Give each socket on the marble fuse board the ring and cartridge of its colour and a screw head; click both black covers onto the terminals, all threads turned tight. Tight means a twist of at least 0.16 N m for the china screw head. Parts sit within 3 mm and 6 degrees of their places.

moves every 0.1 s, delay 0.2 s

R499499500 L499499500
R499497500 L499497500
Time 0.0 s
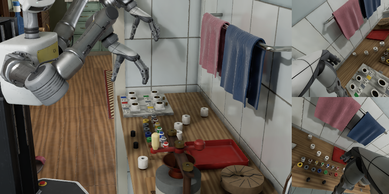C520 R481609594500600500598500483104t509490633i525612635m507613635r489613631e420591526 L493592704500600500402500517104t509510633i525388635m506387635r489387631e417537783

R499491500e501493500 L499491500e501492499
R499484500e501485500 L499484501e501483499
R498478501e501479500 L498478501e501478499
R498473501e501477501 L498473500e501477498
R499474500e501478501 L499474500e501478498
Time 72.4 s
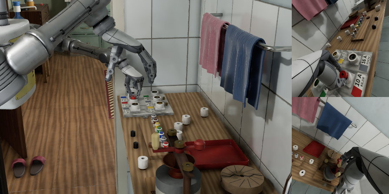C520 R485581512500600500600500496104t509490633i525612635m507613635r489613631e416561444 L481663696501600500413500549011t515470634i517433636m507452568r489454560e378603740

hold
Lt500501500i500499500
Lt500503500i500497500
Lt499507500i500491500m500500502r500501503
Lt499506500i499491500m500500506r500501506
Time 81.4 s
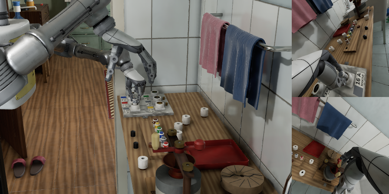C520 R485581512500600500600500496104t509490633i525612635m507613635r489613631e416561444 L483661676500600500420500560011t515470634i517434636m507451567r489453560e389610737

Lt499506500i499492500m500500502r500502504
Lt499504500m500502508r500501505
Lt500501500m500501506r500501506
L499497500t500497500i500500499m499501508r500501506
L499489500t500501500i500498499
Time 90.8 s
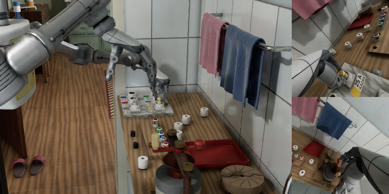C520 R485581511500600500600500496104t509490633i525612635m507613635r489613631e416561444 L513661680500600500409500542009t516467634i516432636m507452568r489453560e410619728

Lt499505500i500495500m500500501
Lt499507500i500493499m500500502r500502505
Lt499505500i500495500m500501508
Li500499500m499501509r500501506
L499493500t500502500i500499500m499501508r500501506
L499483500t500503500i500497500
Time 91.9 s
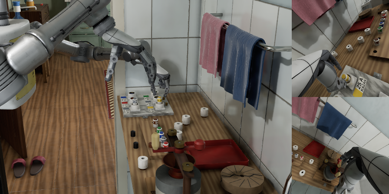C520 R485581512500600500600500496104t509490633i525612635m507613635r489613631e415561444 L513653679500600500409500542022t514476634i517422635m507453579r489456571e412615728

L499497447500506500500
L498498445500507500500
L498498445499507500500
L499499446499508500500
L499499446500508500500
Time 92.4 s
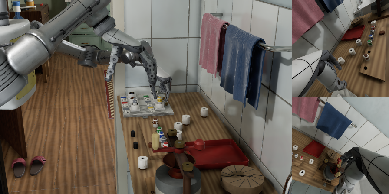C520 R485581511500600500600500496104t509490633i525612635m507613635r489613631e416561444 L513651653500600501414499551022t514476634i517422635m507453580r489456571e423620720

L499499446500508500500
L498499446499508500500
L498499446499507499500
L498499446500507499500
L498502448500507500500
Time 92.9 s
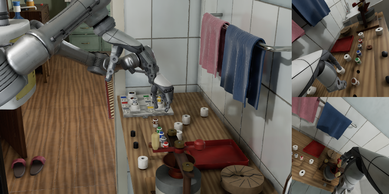C520 R485581511500600500600500496104t509490633i525612635m507613635r489613631e416560444 L512651623499600500423499563022t514476634i517422635m507453580r489456571e438625704

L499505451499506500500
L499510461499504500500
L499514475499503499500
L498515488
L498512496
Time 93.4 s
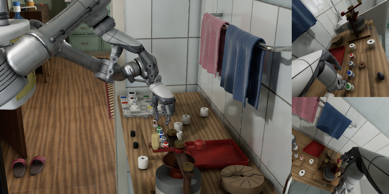C520 R485581511500600500600500496104t509490633i525612635m507613635r489613631e415560444 L512653596499600501430499572022t514476634i517422635m507453580r489456571e449629685

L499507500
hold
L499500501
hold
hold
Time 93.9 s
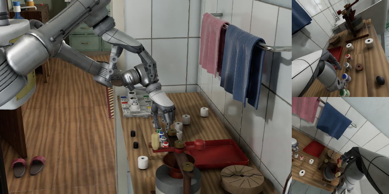C520 R485581511500600500600500496104t509490633i525612635m507613635r489613631e415560444 L512659592500600500431500573022t514476634i517422635m507453580r489456571e448632682

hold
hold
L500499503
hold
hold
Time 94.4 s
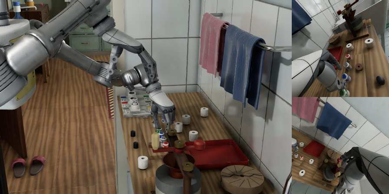C520 R485581511500600500600500496104t509490633i525612635m507613635r489613631e415561444 L512659592500600500431500573022t514476634i517422635m507453580r489456571e448632682

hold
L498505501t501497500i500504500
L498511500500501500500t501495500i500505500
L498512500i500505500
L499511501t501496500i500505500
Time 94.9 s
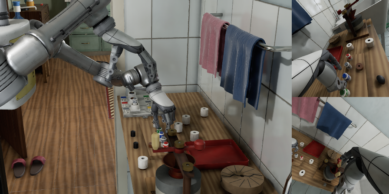C520 R485581511500600500600500496104t509490633i525612635m507613635r489613631e415560444 L512660593500600500431500573021t514475634i517423636m507453580r489456571e448632683

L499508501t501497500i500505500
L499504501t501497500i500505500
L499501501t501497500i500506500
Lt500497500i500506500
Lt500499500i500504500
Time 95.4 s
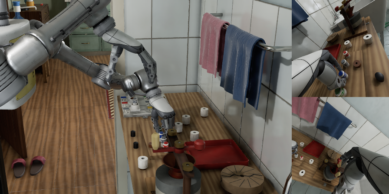C520 R485581511500600500600500496104t509490633i525612635m507613635r489613631e415560444 L512665593500600500432500573011t515469634i517431636m507453580r489456571e446634682

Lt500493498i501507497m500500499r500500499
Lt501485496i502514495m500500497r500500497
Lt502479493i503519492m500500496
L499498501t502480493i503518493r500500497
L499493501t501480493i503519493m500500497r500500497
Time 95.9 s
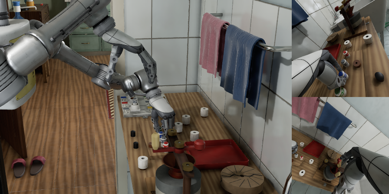C520 R485581511500600500600500496104t509490633i525612635m507613635r489613631e415561444 L512666593500600500432500573007t516468634i517435635m507453579r489456570e446635682

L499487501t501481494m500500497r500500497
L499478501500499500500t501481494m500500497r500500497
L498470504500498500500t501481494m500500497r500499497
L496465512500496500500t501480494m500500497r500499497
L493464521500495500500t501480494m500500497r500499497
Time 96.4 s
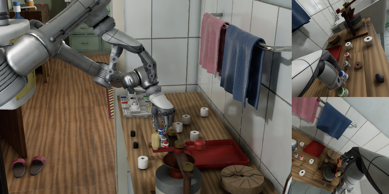C520 R485581511500600500600500496104t509490633i525612635m507613635r489613631e415561444 L512660593500600500432500573006t516467634i517435635m507453574r489456565e447632683

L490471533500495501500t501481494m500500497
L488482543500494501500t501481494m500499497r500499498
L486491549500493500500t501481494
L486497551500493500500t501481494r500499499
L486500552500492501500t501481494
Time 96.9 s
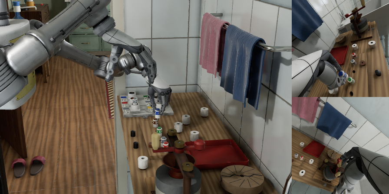C520 R485581511500600500600500496104t509490633i525612635m507613635r489613631e415561444 L507644609501600500424501565007t516467634i517435635m507452569r489454561e443626698

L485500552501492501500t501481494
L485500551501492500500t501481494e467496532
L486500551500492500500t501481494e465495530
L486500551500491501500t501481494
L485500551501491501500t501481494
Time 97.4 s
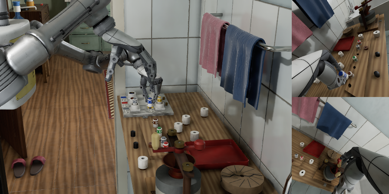C520 R485581511500600500600500496104t509490633i525612635m507613635r489613631e415561444 L500644634501600500416501555007t516467634i517435635m507452568r489454560e428624714

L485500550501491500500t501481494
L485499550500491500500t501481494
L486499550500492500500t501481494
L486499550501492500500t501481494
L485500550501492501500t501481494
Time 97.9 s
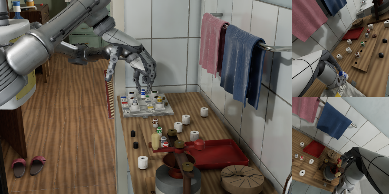C520 R485581511500600500600500496104t509490633i525612635m507613635r489613631e415561444 L493644662500600499408501539007t516467634i517435635m507452568r489454560e406618730

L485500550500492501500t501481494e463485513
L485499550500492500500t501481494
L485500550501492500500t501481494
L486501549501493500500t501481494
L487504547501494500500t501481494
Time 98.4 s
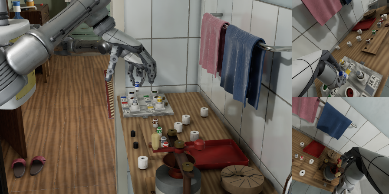C520 R485581512500600500600500496104t509490633i525612635m507613635r489613631e415561444 L485644690500600499403500525007t516467634i517435635m507452568r489454560e384608739

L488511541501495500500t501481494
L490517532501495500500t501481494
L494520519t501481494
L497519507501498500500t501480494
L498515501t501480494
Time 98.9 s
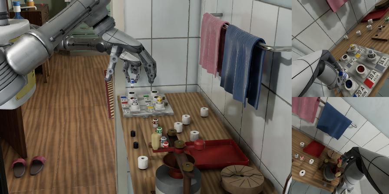C520 R485581512500600500600500496104t509490633i525612635m507613635r489613631e416561444 L479649714500600499401500514007t516467634i517435635m507452568r489454560e368606740

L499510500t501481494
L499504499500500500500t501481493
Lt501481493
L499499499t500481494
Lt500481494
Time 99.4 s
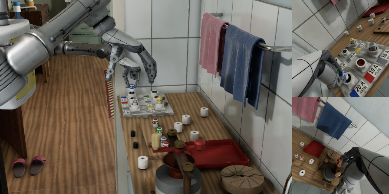C520 R485581512500600500600500496104t509490633i525612635m507613635r489613631e416561444 L478656716500600500401500512007t516467634i517435635m507452568r489454560e367610738

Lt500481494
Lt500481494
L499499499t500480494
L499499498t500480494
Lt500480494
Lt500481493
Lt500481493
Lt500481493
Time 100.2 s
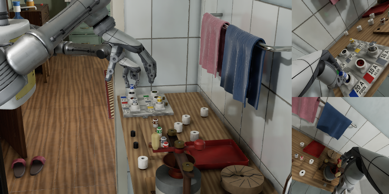C520 R485581512500600500600500496104t509490633i525612635m507613635r489613631e416561444 L478657715500600500401500513007t516467634i517435635m507452568r489454560e367610738

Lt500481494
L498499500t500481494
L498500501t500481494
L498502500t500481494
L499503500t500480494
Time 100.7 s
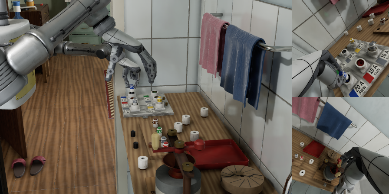C520 R485581512500600500600500496104t509490633i525612635m507613635r489613631e416561444 L478657716500600500401500513007t516467634i517435635m507452568r489454560e367610738

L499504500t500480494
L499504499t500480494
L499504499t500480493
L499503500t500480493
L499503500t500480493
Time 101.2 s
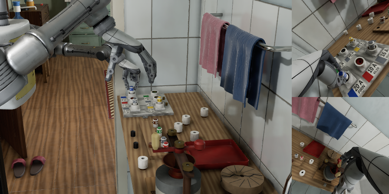C520 R485581512500600500600500496104t509490633i525612635m507613635r489613631e416561444 L478659715500600500401500513007t516467634i517435635m507452568r489454560e366611738

L499503500t500481494
Lt500481494
Lt500481494
Lt500481494
Lt500481494
Lt500481494
Lt500485495i503514495
Lt500495499i501505499
L499499500t500501500i500499500
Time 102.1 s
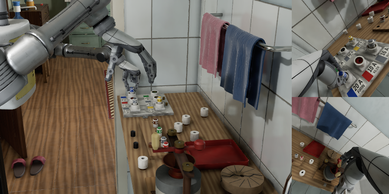C520 R485581512500600500600500496104t509490633i525612635m507613635r489613631e416561444 L478661716500600500401500513007t516466634i517435635m507452568r489454560e366612737

hold
hold
Lt500501500i499500500
Lt499503500i499497500
L499499499t499506500i499492500m500500502r500501503
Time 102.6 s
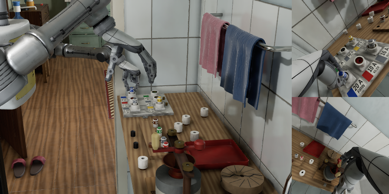C520 R485581512500600500600500496104t509490633i525612635m507613635r489613631e416561444 L478661716500600500401500513010t515468634i517433636m507452568r489454560e366612738

Li500493500m500503505r500501506
Lt500502500m500501507r500501506
L499497500t500499500m500500504r500501506
L499489500t500502500i500497500m500500502r500501505
L499481499m500500502r500501504
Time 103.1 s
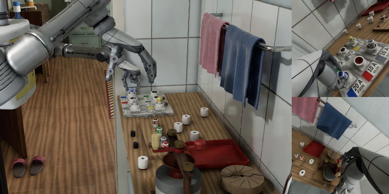C520 R485581512500600500600500496104t509490633i525612635m507613635r489613631e416561444 L478661716500600500401500513018t515474634i516425636m507453574r489455566e366612737

L500479495m500500502
L502483489500501500500m500500502
L506487477500503500500m500500502
L509491464500505500500m500500502
L511495455500505500500m500500502
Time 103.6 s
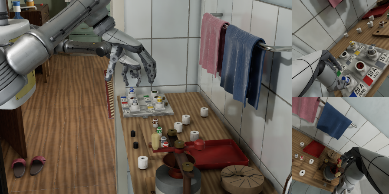C520 R485581512500600500600500496104t509490633i525612635m507613635r489613631e416561444 L479652712500600500401500514021t514476634i516422636m507453577r489456571e368608739

L512497451500506500500m500500502e532516493
L513498449500507500500
L512499450499507500500
L512499450499508500500
L512499450499508499500
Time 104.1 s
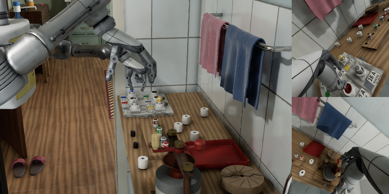C520 R485581512500600500600500496104t509490633i525612635m507613635r489613631e416560444 L486651687500600501403499525022t514476634i516422636m507454580r489456571e383614737

L513498449499508499500
L512499450500509500500
L512499450500509500500
L513499450499509500500
L513499450499509500500
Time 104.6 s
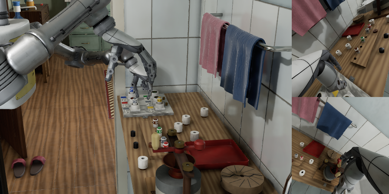C520 R485581512500600500600500496104t509490633i525612635m507613635r489613631e416560444 L493651659500600501408499540022t514476634i516422636m507454580r489456571e404622728

L512499450499509499500
L512499450499508499500
L512498450499508500500
L512498451500508500500
L512499451500508499500
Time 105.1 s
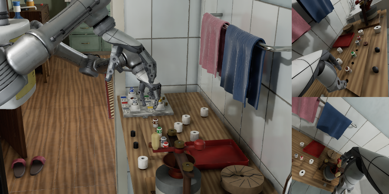C520 R485581511500600500600500496104t509490633i525612635m507613635r489613631e416560444 L501651631500600500416500554022t514476634i516422636m507454580r489456571e425629712

L513499450499508499500
L512499450499508500500
L512499451499507500500
L512500452499507499500
L512503454499506499500
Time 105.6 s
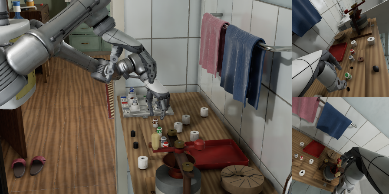C520 R485581511500600500600500496104t509490633i525612635m507613635r489613631e415560444 L508651603499600501425499567022t514476634i516422636m507454580r489456571e443630692

L510507459499505499500
L507512472499503499500
L504515485499502499500
L501513495
L499510500
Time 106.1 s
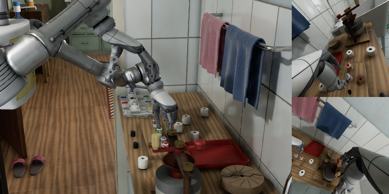C520 R485581511500600500600500496104t509490633i525612635m507613635r489613631e415560444 L514655582500600501432499573022t514476634i516422636m507454580r489456571e453630673

L499506501500500500500
hold
hold
hold
hold
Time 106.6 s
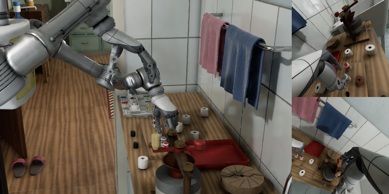C520 R485581511500600500600500496104t509490633i525612635m507613635r489613631e415560444 L514659581500600500432499574022t514476634i516422636m507454580r489456571e452632672

hold
L499499502
hold
L499499502
hold
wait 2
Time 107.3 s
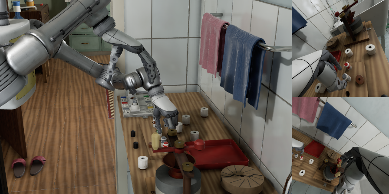C520 R485581511500600500600500496104t509490633i525612635m507613635r489613631e415560444 L514659581500600500432500574022t514476634i516422636m507454580r489456571e452632672

L499505501t501497500i500504500
L499511501t501496500i500506500
L499512501t501496500i500506500
L499510501t501496500i500506499
L499507501i500506500
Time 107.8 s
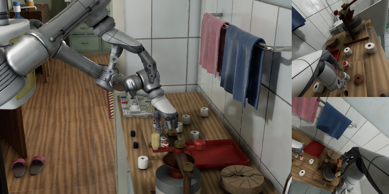C520 R485581511500600500600500496104t509490633i525612635m507613635r489613631e415560444 L514662582500600500432499574016t515473634i516427636m507454580r489456571e451633672

L499504501t500497500i500505500
L499502501t500497500i500505500
Lt501497500i501506500
Lt500499500i500502500
Lt500493498i501509497m500499499r500500499
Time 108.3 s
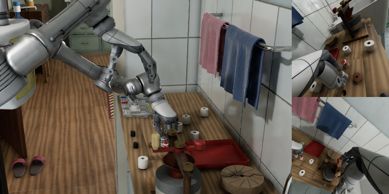C520 R485581511500600500600500496104t509490633i525612635m507613635r489613631e415560444 L514666582500600500432500574009t515469634i517434636m507454580r489456571e450635672

Lt501485496i502515494m500500497r500500497
Lt502480493i504519492m500500496
L499498501t502480494i503518493r500500497
L499493501t502479494i503518493m500500497r500500497
L499486501t502480494m500500497r500500497
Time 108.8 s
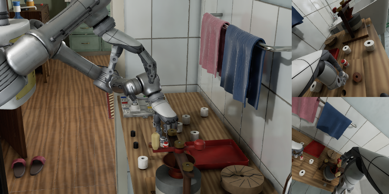C520 R485581511500600500600500496104t509490633i525612635m507613635r489613631e415560444 L514666582500600500432500574007t516468634i518436635m507453576r489456568e450635672

L499477502t502480494m500500497r500500497
L499469504500498500500t502480494m500500497r500499497
L499464513500497500500t502480494m500500497r500499497
L499464523500496500500t502480494m500500497r500499497
L499471536500495500500t502480494m500500497
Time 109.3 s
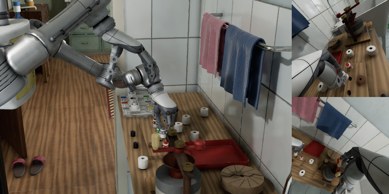C520 R485581511500600500600500496104t509490633i525612635m507613635r489613631e415560444 L514655583500600500431500572007t516467634i517436635m507453572r489455563e452631673

L498483546500494500500t502480494m500499498r499499499
L498492551500494500500t502480494r499498499
L498497553500494501500t502480494m500499499
L498499554500493501500t502480494
L498499554500493500500t502480494
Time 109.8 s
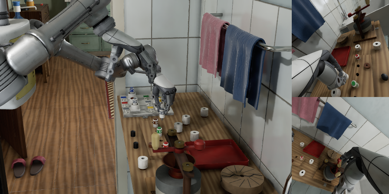C520 R485581511500600500600500496104t509490633i525612635m507613635r489613631e415560444 L513644605500600500424500565007t516467634i517436635m507452568r489453560e449627688

L497500553500493500500t502480493
L498500553501492500500t502480493
L498499553501492500500t502480493
L498499553500493501500t502480494
L498500553500493501500t502480494
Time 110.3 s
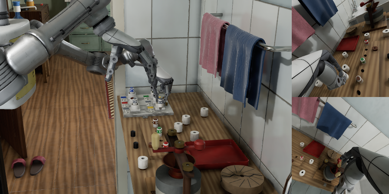C520 R485581511500600500600500496104t509490633i525612635m507613635r489613631e415560444 L513644634500600500415500553007t516467634i517436635m507452568r488453560e435625707

L498500553500492500500t502480494
L498499552501492500500t503480494
L497499552501493500500t503480494
L497499552500493500500t503480493
L498499553500493500500t503480493
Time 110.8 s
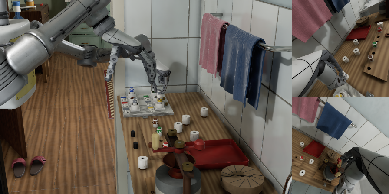C520 R485581511500600500600500496104t509490633i525612635m507613635r489613631e415560444 L512644664500600500409500541007t516467634i517436635m507452568r488453560e421619722

L498501552501494500500t503480493
L498504551501494500500t503480494e481494511
L498510544500495500500
L498516534500496500500
L499519521
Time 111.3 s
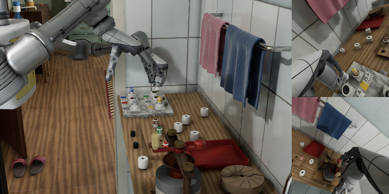C520 R485581512500600500600500496104t509490633i525612635m507613635r489613631e415560444 L511646692500600499405500530007t516467634i517436635m507452568r488453560e408614731

L499520509501498500500
L499516502
L499510499
L499504499
hold
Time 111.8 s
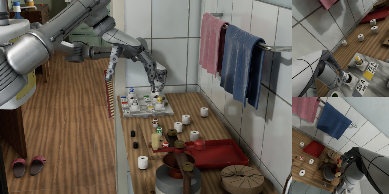C520 R485581512500600500600500496104t509490633i525612635m507613635r489613631e415561444 L511656700499600500404499526007t516467634i517436635m507452568r488453560e403616731

hold
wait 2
L499499498
hold
hold
L499498499
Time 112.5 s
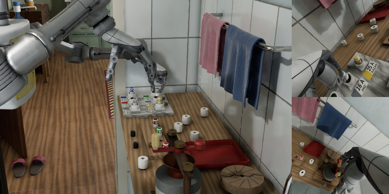C520 R485581512500600500600500496104t509490633i525612635m507613635r489613631e416561444 L511657700500600500404500526007t516467634i517436635m507452568r488453560e403617731

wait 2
L499499500
L498499501
L498501501
L498502500
L499504500
L499504500
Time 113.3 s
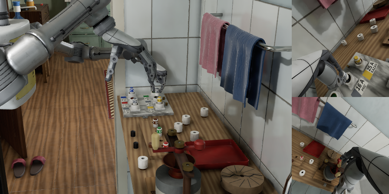C520 R485581512500600500600500496104t509490633i525612635m507613635r489613631e415561444 L511657700500600500404500526007t516467634i517436635m507452568r488453560e403617731

L499504500
L499504500
L499504500
L499504500
L499503500
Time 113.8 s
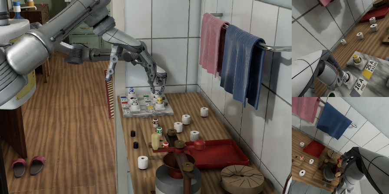C520 R485581512500600500600500496104t509490633i525612635m507613635r489613631e415561444 L511659700500600500404500526007t516467634i517436635m507452568r488453560e402619731

hold
hold
Lt502490497i501509497
L499499500t500501500i500501500
Li500499500
hold
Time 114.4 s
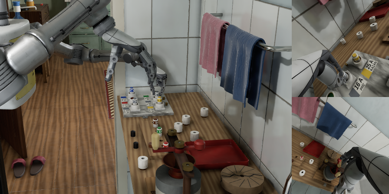C520 R485581511500600500600500496104t509490633i525612635m507613635r489613631e416561444 L511661700500600500404500526007t516467634i517436635m507452568r488453560e402619730

Lt500500499i500499500
Lt500501500
Lt499505500i499495500m500500501
Lt499506500i499492499m500500502r500502505
Lt499504500i499493500m499501507r501503507
L499498500t500499500i500498500m499501505r501503507
